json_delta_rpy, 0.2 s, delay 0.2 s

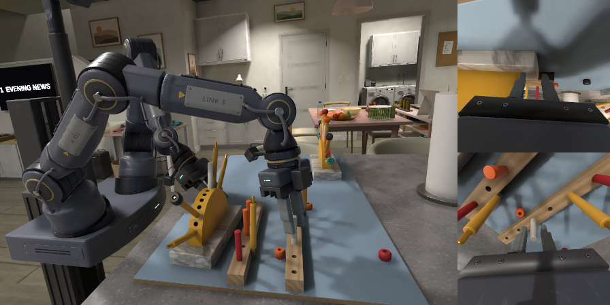R 645 -245 77, 14 -9 -98, 54 84 0, 25. L 450 -87 55, 70 -21 -68, 26 97 -2, 30. Base. Camera 648 -762 361, -23 94 -25, 97 22 -7

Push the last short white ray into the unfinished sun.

{"right": {"position": {"x": -0.1, "y": 0.4, "z": 0.8}, "grip": 0.00}}
